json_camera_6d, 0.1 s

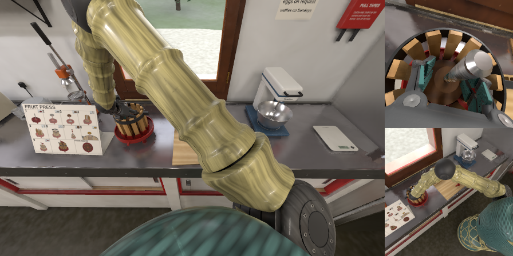R -385 -80 913, 8 13 99, 99 9 -10, 68. Base. Head -40 45. Camera 752, 0 -71 -71
{"arm": {"position": [-0.385, -0.080, 0.913], "rotation": [0.103, -0.987, 0.123, 0.991, 0.092, -0.096], "gripper": 0.068}, "base": [0.000, 0.000, 0.000], "head": [-0.698, 0.785]}

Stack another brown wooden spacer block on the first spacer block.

{"arm": {"position": [-0.385, -0.083, 0.909], "rotation": [0.103, -0.987, 0.123, 0.991, 0.091, -0.097], "gripper": 0.068}, "base": [0.000, 0.000, 0.000], "head": [-0.696, 0.785]}
